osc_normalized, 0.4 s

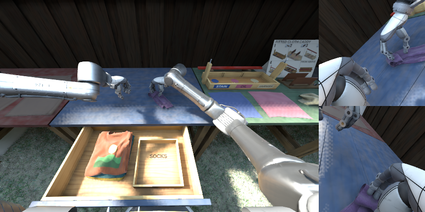R 724 27 836, 3 14 -99, 59 80 13, 40, tips 14 23 134, 25 79 135, 7 79 136, -12 79 131. L 622 202 908, 10 -4 -99, -93 36 -10, 35, tips 14 -25 135, 25 -76 136, 6 -76 135, -12 -77 132. Base. Head 0 45. Camera 137 1 1302, 70 0 -71, 0 -100 0

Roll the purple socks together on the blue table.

[0.002, -0.003, 0.002, -0.031, 0.025, -0.001, 0.22, 0.000, 0.000, 0.000, 0.000, 0.000, 0.000, 0.000, 0.000, 0.000, 0.000, 0.000, 0.000, 0.000, 0.000, 0.000, 0.000, 0.000, 0.000, 0.32, 0.000, 0.000, 0.000, 0.000, 0.000, 0.000, 0.000, 0.000, 0.000, 0.000, 0.000, 0.000, 0.000, 0.000, 0.000, 0.000, 0.000]
